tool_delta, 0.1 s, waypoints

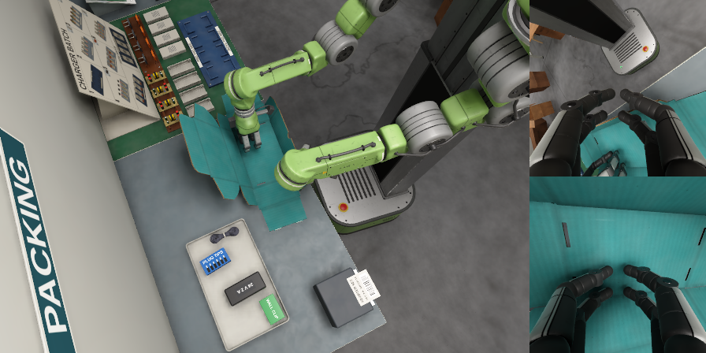R -68 1045 517, 3 98 -20, 37 -20 -91, 14, tips 18 -14 145, 18 16 147, -18 16 147, -18 -16 146. L 120 973 410, 25 87 43, -27 49 -83, 6, tips 18 10 146, 18 -11 146, -18 -23 146, -18 8 147. Base. Camera 1886, -1 93 36, 100 2 0

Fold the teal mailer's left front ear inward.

R503497507499499502515t499486505i500500500m500500500r500499501 L535524521529481470494t500495501i500505501m500500500r500496500 B500500500
